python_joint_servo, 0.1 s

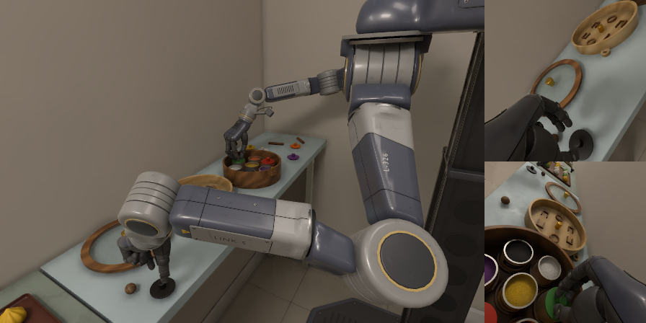R joints 33 72 -92 70 97 -52 -41, 557 -68 61, 1 0 -100, 34 94 1, 7, tips 15 32 124, 24 53 125, 5 56 125, -10 43 56, -22 42 51. L joints 100 51 -74 86 76 -74 -47, 396 481 56, 0 0 -100, -93 37 0, 32, tips 15 -23 125, 23 -70 126, 7 -70 125, -10 -40 66, -21 -39 59. Torso joints 623. Base. Camera 30 731 448, 50 -78 -39, -85 -52 -5
right.servo_j([0.575, 1.258, -1.597, 1.226, 1.692, -0.904, -0.715])
right.gripper.move(0.007)
right.move_thumb(0.015, 0.032, 0.124)
right.move_index(0.024, 0.053, 0.125)
right.move_middle(0.005, 0.056, 0.125)
right.move_ring(-0.010, 0.043, 0.056)
right.move_little(-0.022, 0.042, 0.051)
left.servo_j([1.748, 0.894, -1.290, 1.497, 1.328, -1.287, -0.823])
left.gripper.move(0.032)
left.move_thumb(0.015, -0.023, 0.125)
left.move_index(0.023, -0.070, 0.126)
left.move_middle(0.007, -0.070, 0.125)
left.move_ring(-0.010, -0.040, 0.066)
left.move_little(-0.021, -0.039, 0.059)
torso.move(0.623)
base.move(0.000, 0.000, 0.000)

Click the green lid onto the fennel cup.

right.servo_j([0.574, 1.255, -1.597, 1.223, 1.692, -0.901, -0.720])
right.gripper.move(0.013)
right.move_thumb(0.015, 0.029, 0.124)
right.move_index(0.024, 0.057, 0.125)
right.move_middle(0.005, 0.060, 0.125)
right.move_little(-0.021, 0.042, 0.051)
left.move_middle(0.007, -0.071, 0.125)
